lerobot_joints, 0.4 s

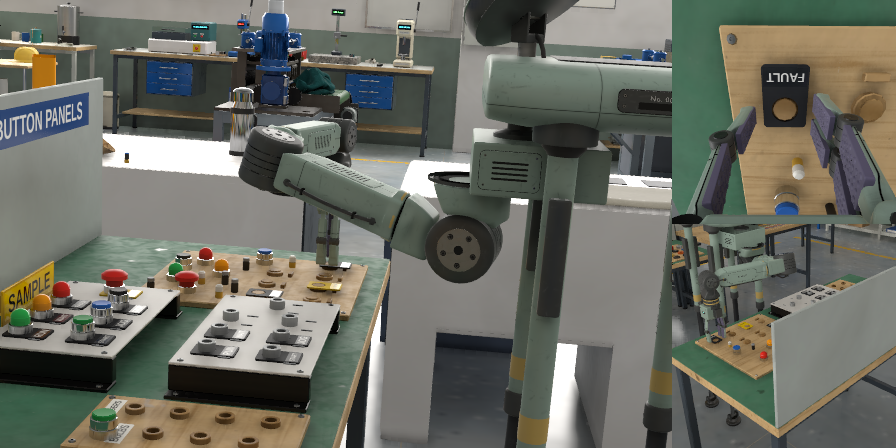R joints 10 106 89 96 74 89 74, 494 -450 34, 0 0 -100, 0 100 0, 54. Torso joints 619. Base. Camera 253 1642 532, 11 -97 -20, -99 -12 6
{"j1.pos": 9.9, "j2.pos": 105.7, "j3.pos": 88.8, "j4.pos": 96.2, "j5.pos": 74.4, "j6.pos": 89.3, "j7.pos": 73.7, "grip.pos": 45, "t1.pos": 618.6, "forward.pos": 0.0, "left.pos": 0.0, "turn_left.pos": 0.0}

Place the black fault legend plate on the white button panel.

{"j1.pos": 9.9, "j2.pos": 105.1, "j3.pos": 89.3, "j4.pos": 96.5, "j5.pos": 74.9, "j6.pos": 88.7, "j7.pos": 73.6, "grip.pos": 12, "t1.pos": 618.6, "forward.pos": 0.0, "left.pos": 0.0, "turn_left.pos": 0.0}
